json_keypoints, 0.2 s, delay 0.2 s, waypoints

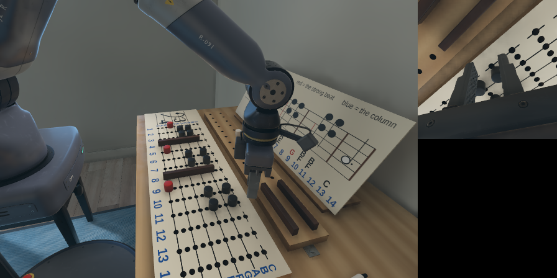R 555 -164 54, -1 0 -100, -44 -90 1, 30. Base. Camera 359 -481 383, 25 83 -50, 96 -28 1
{"arm": {"points": [555.9, -163.3, 173.7, 566.0, -141.2, 53.6, 544.1, -186.0, 53.9]}, "base": [0.0, 0.0, 0.000]}

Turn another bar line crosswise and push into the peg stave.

{"arm": {"points": [583.0, -172.7, 172.7, 599.6, -154.8, 52.6, 565.3, -191.0, 52.9]}, "base": [0.1, 0.0, 0.000]}
